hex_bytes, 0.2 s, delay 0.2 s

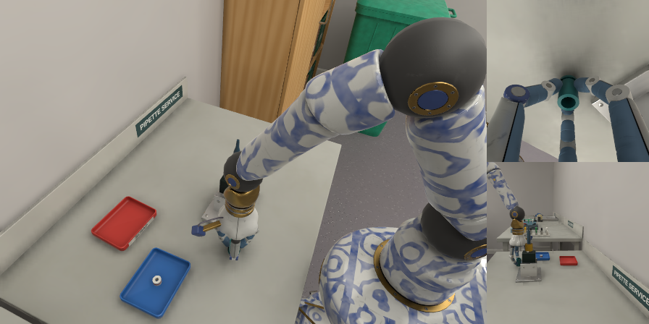R 35 646 391, 0 100 0, 6 0 100, 19, tips 0 -16 146, 16 9 146, -15 9 146. Base. Camera 1433, 6 69 72, 100 -9 0

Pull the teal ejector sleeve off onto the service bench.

8027FE7FD800800800E5C8007688438B085D866755873867800800800
